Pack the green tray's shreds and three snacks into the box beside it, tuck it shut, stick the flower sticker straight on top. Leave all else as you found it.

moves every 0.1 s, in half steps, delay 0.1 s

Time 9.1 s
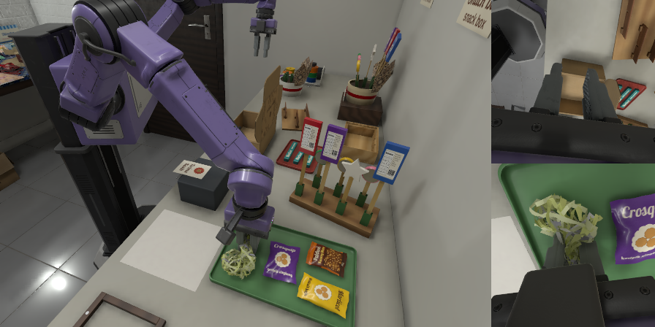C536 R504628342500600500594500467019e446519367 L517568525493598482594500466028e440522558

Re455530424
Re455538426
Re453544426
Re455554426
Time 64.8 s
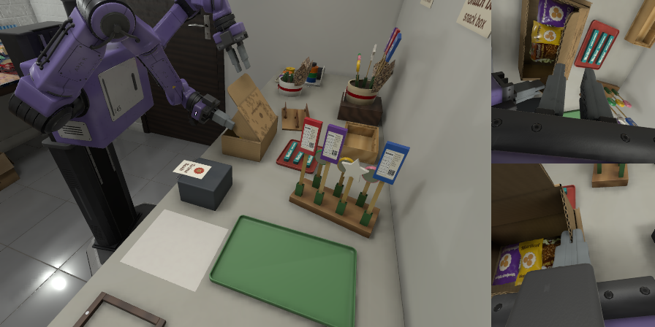C536 R493601440586537467464501407002e429517405 L501566471540590485587457475022e445524555

L492558499501508492507
L479556507496504485500
L481560507493502483507
L493568503491500480500
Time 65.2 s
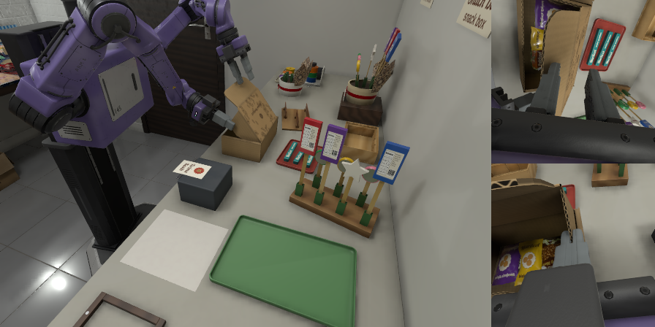C536 R493601440586538466464500407002e429517405 L502575469542589484584455468033e447528556

L504558499493500481510
L509530495
L507496497497500493511
L504474499
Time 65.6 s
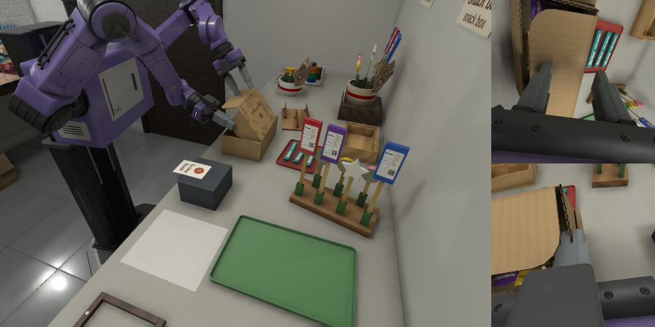C536 R493601440587537467464500407002e429517406 L502583470551584481579446470050e447531559

R500498500502500500511 L502466498500500500500e498496498
Le500498498
L502488498
hold
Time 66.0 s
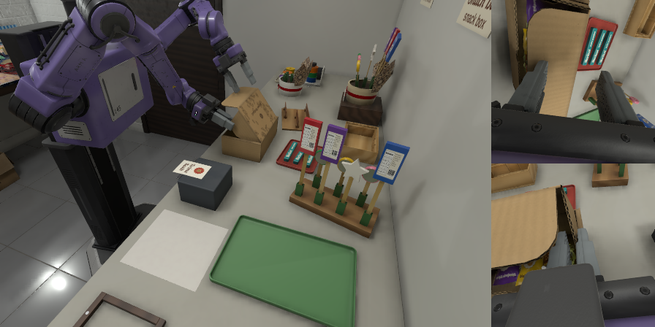C536 R493601440586538467464501407013e429517405 L502579469551584481578445470060e447530559

R494498501
R472490510501500506500
R456482511502498512500
R452476496505498521500
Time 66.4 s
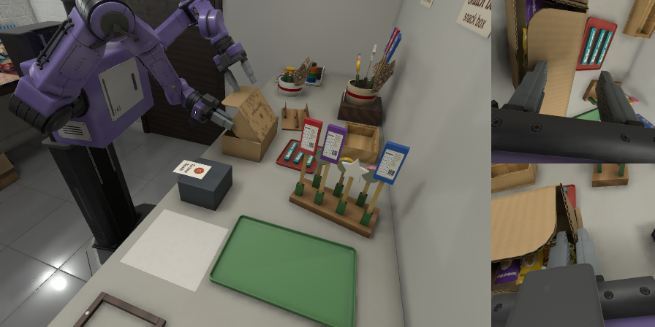C536 R492600440586538467464501407013e428517405 L502579469551584481578446470061e447530559

R461476478508498528500
R480470458513500534500e481490379
R500458449515500543500e480504357 L500502500
R524434451520500550500e479518351 L496508501498500498500
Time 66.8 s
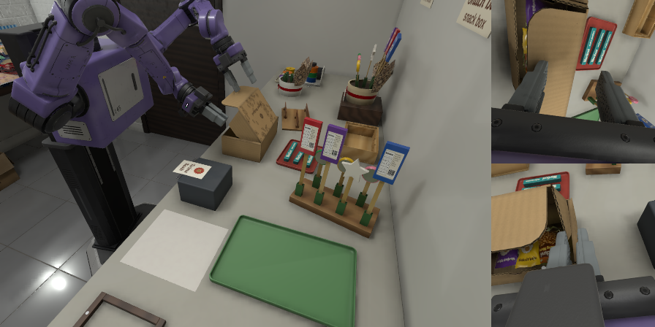C536 R485596438580551469465500407013e425513394 L502579469551584481578445470060e447530559

R547422457522500554513e488530373 L491512503
R570434471525498557500e510544410 L487516504497500495500
R588462484527496559534e536558451 L485518506497500495500
R606500499529496559500e564572492 L485520506497500493500
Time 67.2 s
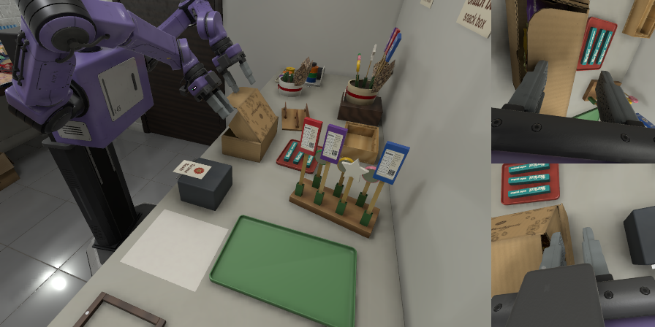C536 R491586431562575476464500407026e423517373 L501580470552583480577444470060e446531560

R616526508531496560520e585586526 L487520506
R619540515531496560500e593594553
R617546519530496555514e591600579
R602552522527496547500e580600596
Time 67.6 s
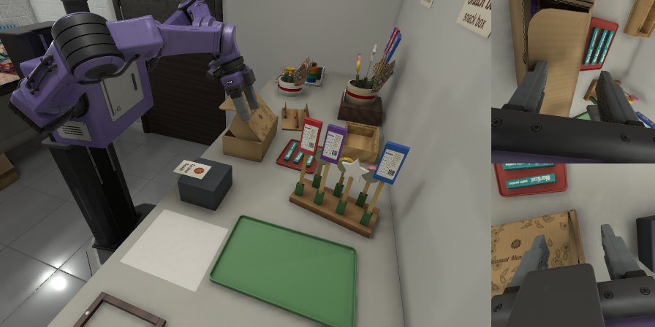C536 R509587432533594491465504406067e435529374 L499583470555581479576441471060e446532562

R585556526522498538500e566598610
R568562531518498529500
R550578540511498520500
R535594548506498511500 L504504499500500498500
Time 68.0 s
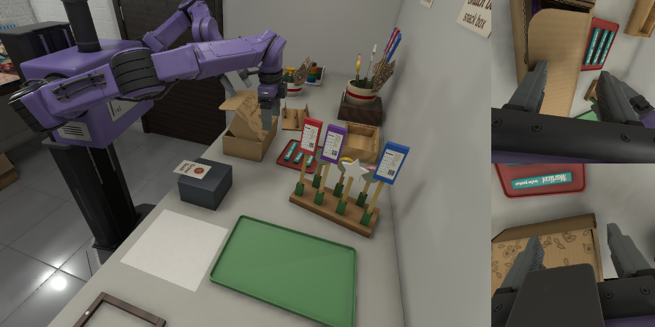C536 R524595435508600505465508407081e446545391 L499583470554581479576442471060e445532562

R522600552501498504503 L515514494
R512590551 L526524490499500496500
R497566542 L530530489497500493500
R487542532 L528528490497500493500
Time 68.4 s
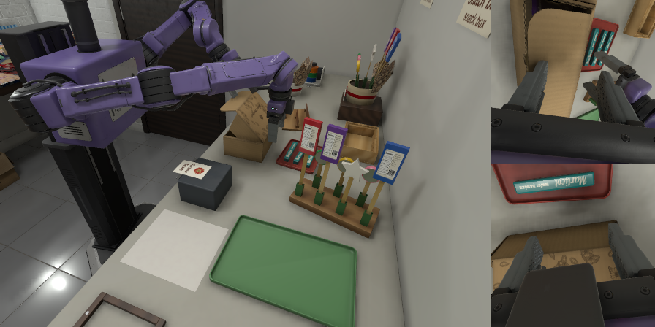C536 R529610442503600508465509407084e449558407 L500584470555581479575441471061e447533562

R485520518 L524526492497500493500
R486510512500500500500 L522522491497500493500
L522520491497500491500
L519518493
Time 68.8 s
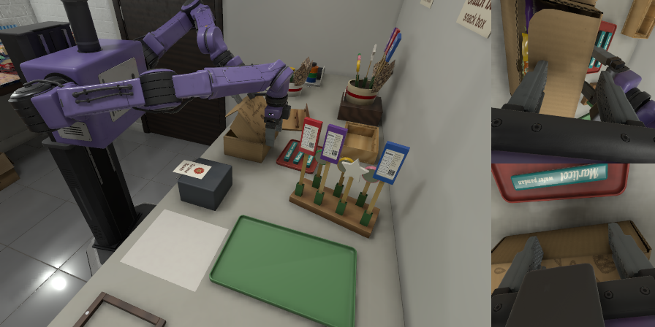C536 R527615446504600508465508407084e449558406 L504589469558579478574438472061e449534560

L513514494
hold
hold
hold
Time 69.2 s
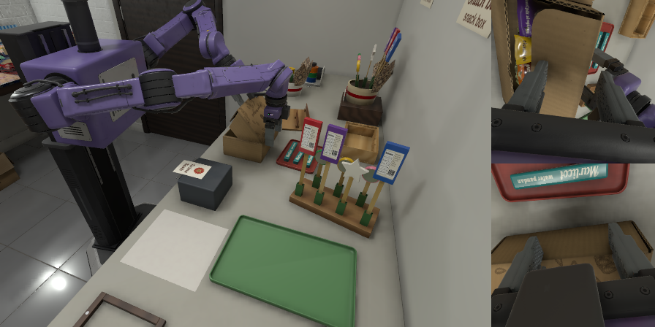C536 R527615446504600508464509407084e449558405 L507591468560577477572436473060e450535559

hold
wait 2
L498514502498500498485
L493524503499500496471
L487534504497500493500
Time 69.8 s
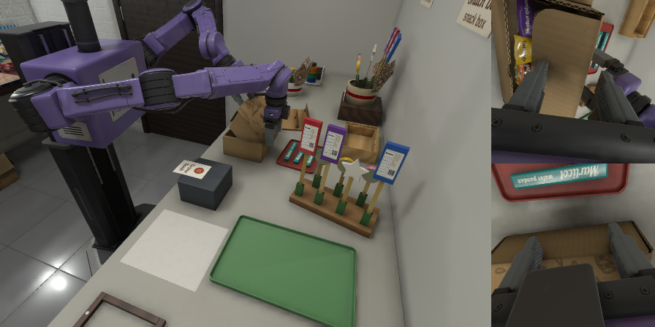C536 R527615446504600508464509407084e449558405 L507591468560577477572436473060e450535559

L485538506497500493500
L485542506497500493500
L487542506
L489542504e509520506
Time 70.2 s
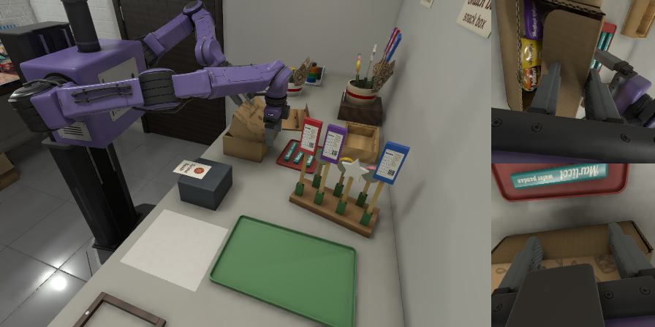C536 R527615446504600508464509407084e449558405 L504596469563574476569433474032e450537561

L489540504501500504503
L489536504506498515500
L489530506510498528500
L487526506514498539497
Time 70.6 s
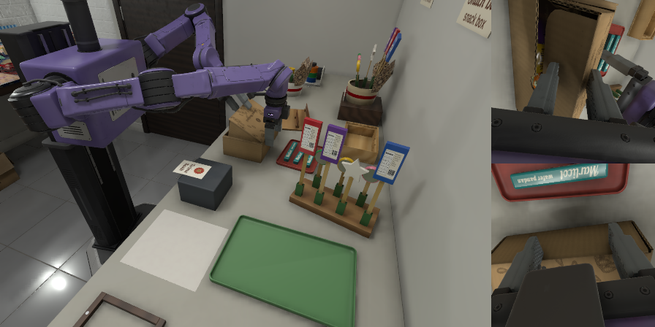C536 R527615446504600508464509407084e449558405 L502602469562575476570434473036e451539561

L487524506517500543500
L487526506517500545500
L489528504515500543507
L487532504512500536500e521504471
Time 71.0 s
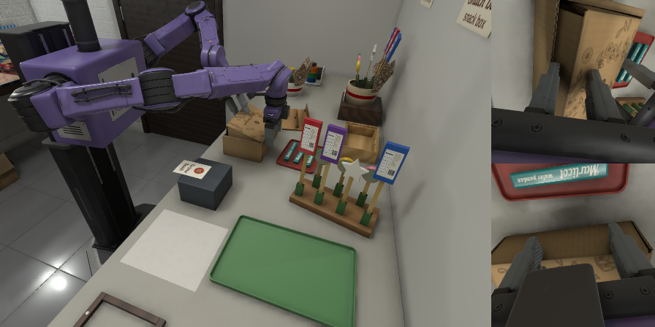C536 R527615446504600508464509407084e449558405 L500606470544588484582453469034e453537557

L487534504511500530500e520510477
L489534502509500522500
R500500500 L492530501506500515500
L496522501
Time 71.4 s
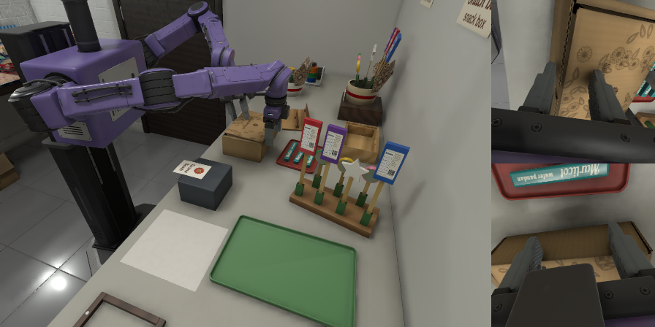C536 R527615447503600508465509407084e449558405 L498611471527596490589471466042e456537553

hold
hold
hold
hold
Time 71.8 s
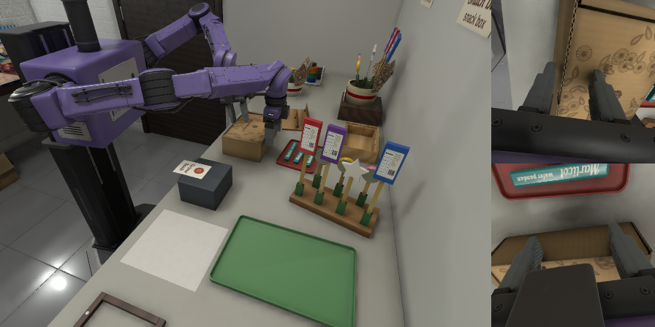C536 R526615447503600508465509407084e449558405 L498613471525596491590474466042e457538552

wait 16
Re501508496
hold
Re503516494
R504486499 L494492501
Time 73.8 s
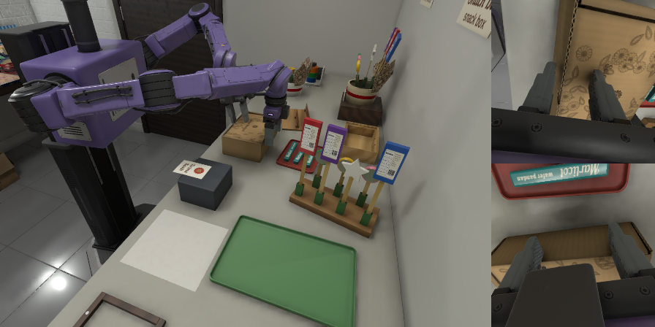C536 R526615447503600508465509407084e450559405 L498613471525596491590474466042e457538552

R509462495 L483466503
R511446496 L480452501498502500500
R509450497 L481454493496502497500
R505462497 L482468487496502497500
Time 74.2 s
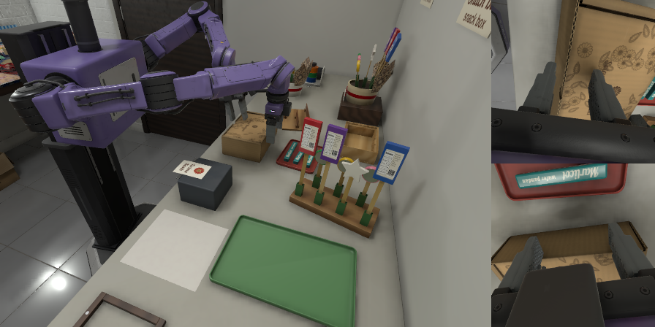C536 R528611446503600508465508407084e449559407 L496610471524597491590474466042e455536553

R505474497 L489480482496502497500
R505476495 L491486480494504497500
R502478498500498500500 L491486480494504497500
R497478504500496500500 L489486480495504495500
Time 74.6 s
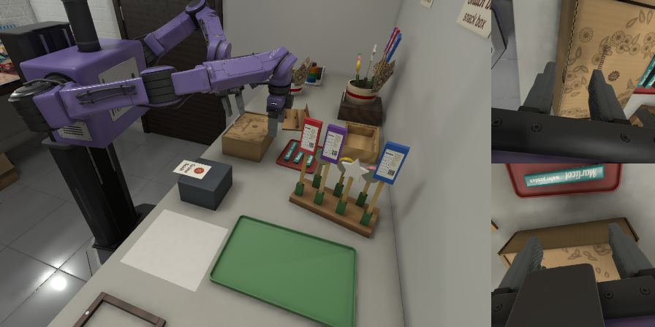C536 R529605446503600508465509407084e448558412 L494605469526596488589472465042e454534553

R495478505e497506522 L489486480495504495500e502500500
R497474493500496500494e501508504 L486486473493506495500
R490460472498490502500e510514463 L472484445482512487500
R476444448494480501460 L457484412469520477500
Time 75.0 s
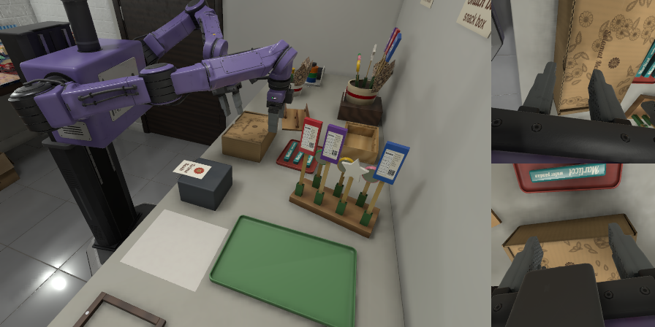C536 R528602446503600508467509406078e448558415 L492603466528595484588468464042e454534553

R458432422492468501460 L441484385458526469500
R438432403490460498466 L433486374455530466500e519512481
R426442393490456500500e491498341 L428488367453532466500e529520470
R420448392489456502500e474472346 L426490365451534466500e539530458
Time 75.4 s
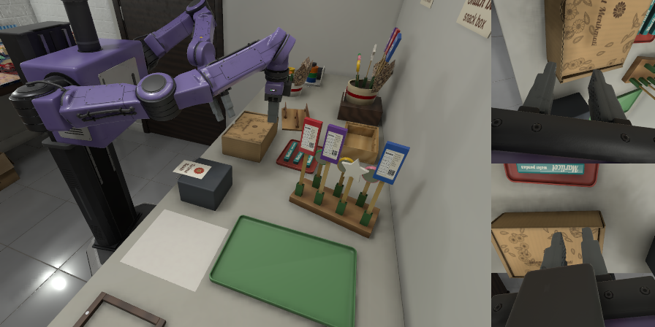C536 R523592436502600505481505402014e450562397 L485601450538585463577449462042e455534551

R424460403491466505500e465454367 L421488362449536466500e547544445
R434468421 L417486361447536465500e555562434
R454480446 L415486361447536465500e559582422
R474490472 L415484361449534466500e557596408
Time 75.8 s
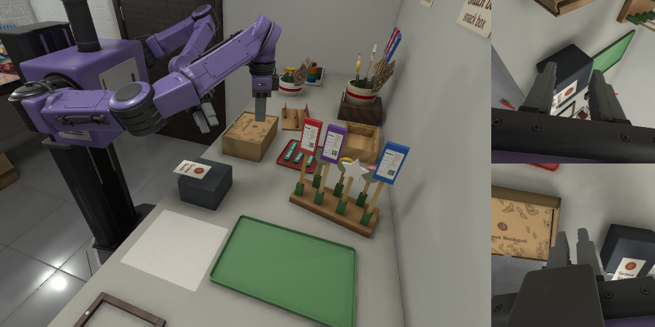C536 R511584420502600500501500400014e446557374 L473599428543564436558426465042e462540543

L415486361456528473500
L414488365469518481500
L424492381480510489500
L435494401
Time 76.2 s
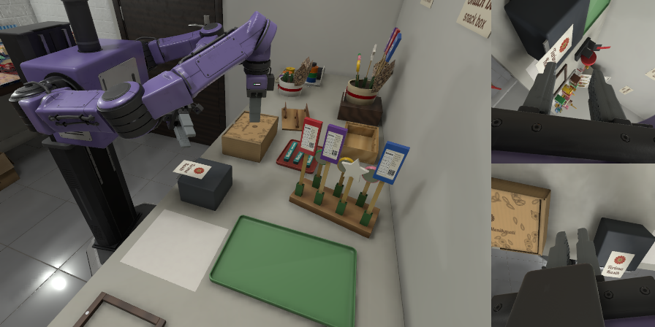C536 R508583417500600500502500400014e444555370 L460597406540539417540411477042e470553526

L456496434
L475498464498502500500
hold
hold
